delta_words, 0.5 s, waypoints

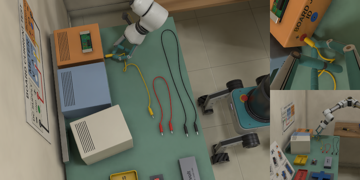R -120 1312 686, -58 81 -10, 80 59 14, 33, tips 0 53 155, 7 2 200, -7 2 200. Camera 1351, -2 93 37, 100 2 0

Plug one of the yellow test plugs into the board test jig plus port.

R left 6 up 3 near 3 tipaway 0 open 7t500500500i480494492m520495492
